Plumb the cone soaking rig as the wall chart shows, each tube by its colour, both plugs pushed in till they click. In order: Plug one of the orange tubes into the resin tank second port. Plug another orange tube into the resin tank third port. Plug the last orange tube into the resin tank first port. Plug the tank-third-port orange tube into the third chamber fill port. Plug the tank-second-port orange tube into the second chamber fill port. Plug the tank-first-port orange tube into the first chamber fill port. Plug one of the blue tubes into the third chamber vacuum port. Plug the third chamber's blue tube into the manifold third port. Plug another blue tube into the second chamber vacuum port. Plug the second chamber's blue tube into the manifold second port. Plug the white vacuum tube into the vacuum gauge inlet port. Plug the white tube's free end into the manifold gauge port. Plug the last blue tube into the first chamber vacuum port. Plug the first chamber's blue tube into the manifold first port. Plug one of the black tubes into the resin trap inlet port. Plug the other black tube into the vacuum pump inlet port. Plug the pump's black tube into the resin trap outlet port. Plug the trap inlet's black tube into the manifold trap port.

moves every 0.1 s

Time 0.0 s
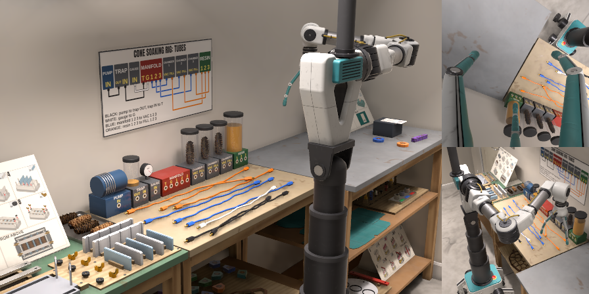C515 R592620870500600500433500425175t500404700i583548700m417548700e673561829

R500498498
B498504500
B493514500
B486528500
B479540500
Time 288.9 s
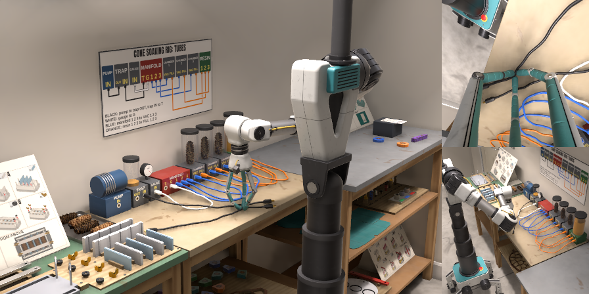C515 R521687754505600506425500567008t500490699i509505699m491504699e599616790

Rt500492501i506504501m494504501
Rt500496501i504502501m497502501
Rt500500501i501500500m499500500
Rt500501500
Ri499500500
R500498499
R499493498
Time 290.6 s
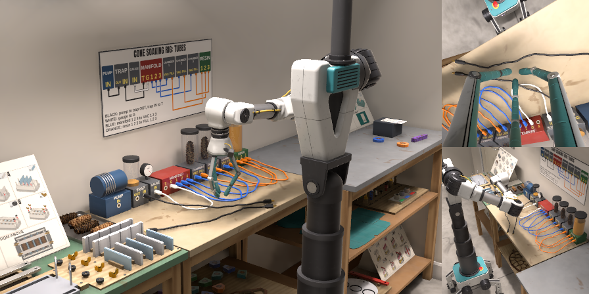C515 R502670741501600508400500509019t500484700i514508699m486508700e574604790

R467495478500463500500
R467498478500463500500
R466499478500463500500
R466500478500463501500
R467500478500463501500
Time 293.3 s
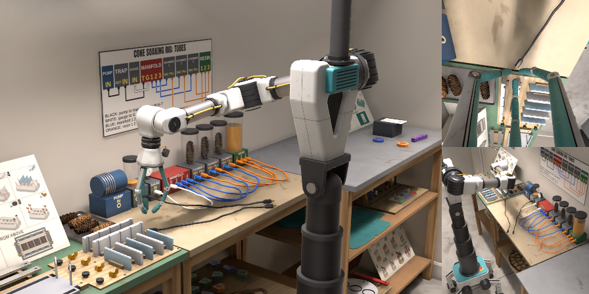C515 R445671706494600496549500413019t500484700i514508699m486508700e527588758

R514518500500503501500
R519530501501504501500
R520535501501505500500
R514533500
R508526499500502500500
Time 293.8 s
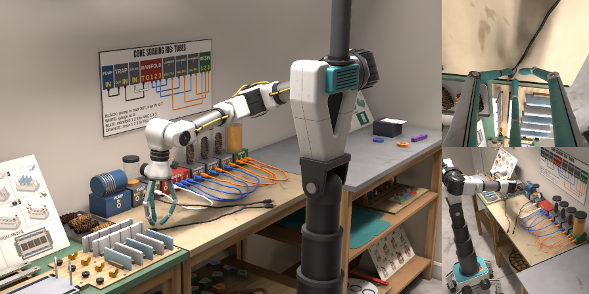C515 R452682706493600497544501410019t500484700i514508699m486508700e532595760

R503517499
R501510499
R500505499
hold
hold
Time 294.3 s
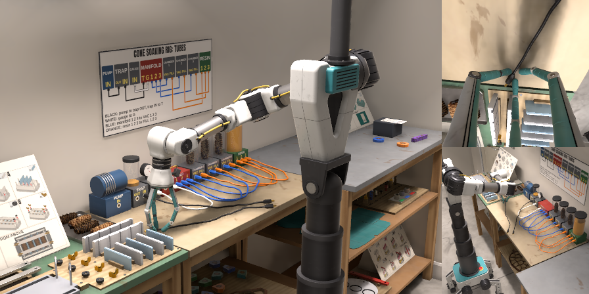C515 R452687706492600497544500410019t500484700i514508699m486508700e532598760

hold
R502500499t500503500i498498500m503499500
R503501500t500505500i496497500m505498500
Rt500505500
R501502500t500500499i496498500m500499500
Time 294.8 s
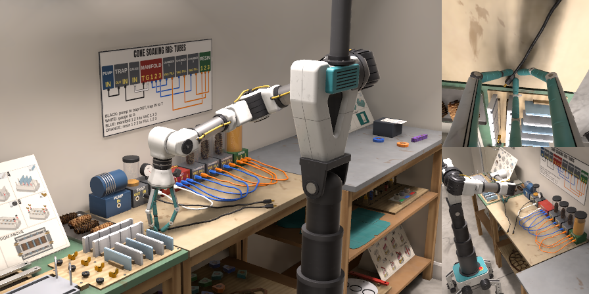C515 R453688706492600497543500410013t500487700i510506699m489508700e533598760

Ri496498500e499498500
hold
Rt500499500i496498500
Ri497498501
Ri497498501
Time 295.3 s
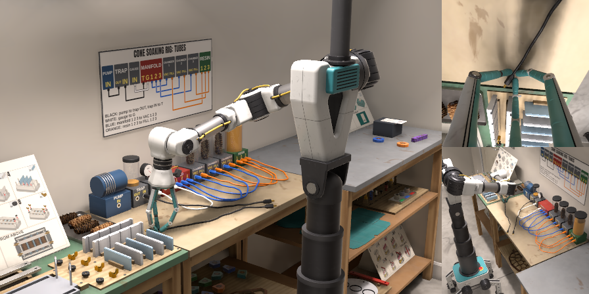C515 R453688707493600497544500410011t500485699i505504699m488507700e533598760

R499499499t500499501i497498501
R499497499i496497500
R499493499i496497500
R499482501500502501500t500502499i499499499m502499499
R498472504500506501500t500514495i486492493m516491494
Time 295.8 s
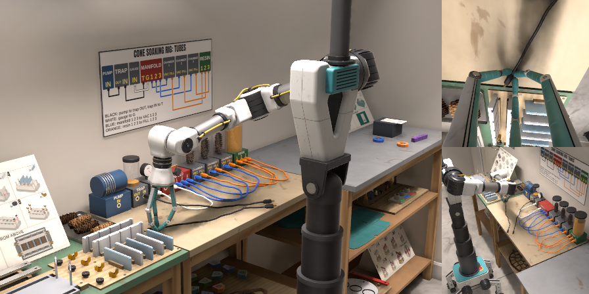C515 R453686707492600497543500410009t500484700i502501700m488507700e533597761

R493471513500515502500t500524490i473484484m529484486
R487477520499524502500t500531486i464479477m534480480
R482486525499530503500t500523491i472484484m523486488
R480493526499533503500t500516494i480488489m515491493
R480498523500533504500t500517494i479488489
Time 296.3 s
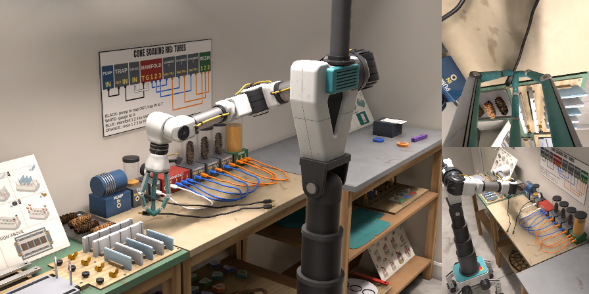C515 R447677716488599499510500401001t500486699i502501699m496503696e534595764

R480501521500533504500t500518494i478487489m516491493
R480502519501533504500e494503490
R479503520501534503500
R478503519502534503500
R477505520502532503500t500518493i477487487m517490492
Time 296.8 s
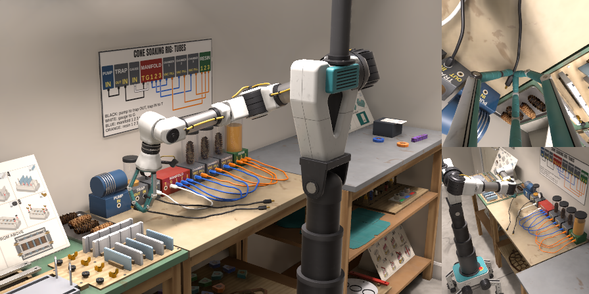C515 R438678726485599506461500408002t500487699i502501699m496503697e532596759

R476507520502526503500t500519493i476486487m517489492
R476508520501519502500i475486487m518489492
R480507516t500520492i475486486m519488491
R485505511501505501500t500521492i474485485
R492503506501501501500i473485485m520488490
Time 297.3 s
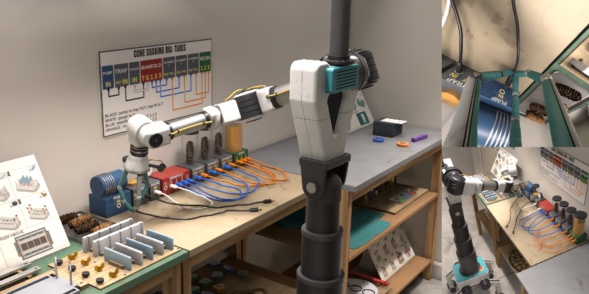C515 R429681734485598511438500421001t500487699i502501699m496503697e527597751

R496501502t500522491m521487489
Ri472484484
Rt500523491i471484484m522487489
Ri470483483m523486488
Rt500524490i470483482
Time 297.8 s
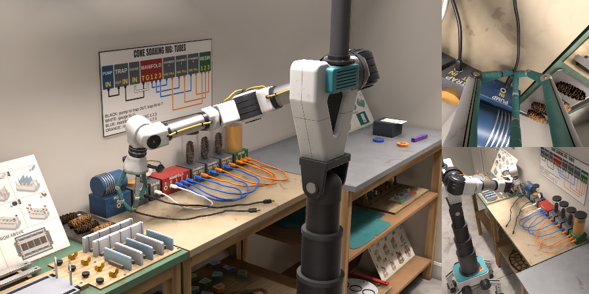C515 R427682735485598512438500422001t500487699i502501699m496503697e526597750

Rt500525490i469482482m524486487
Rm525485487
Rt500526489i468482480m525485486
R498500501t500527489i467481480m526484486
R495502504i466481479m527484485
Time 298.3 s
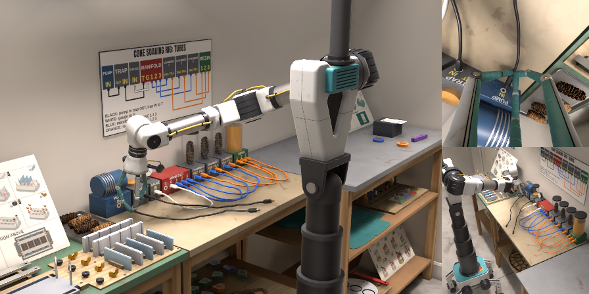C515 R427682735485598512438500422001t500487699i502501699m496503696e526597750

R493503505
R494502504
R495500503t500498501i500501500m496502503
R496499503m498501503
R496499502m499500503
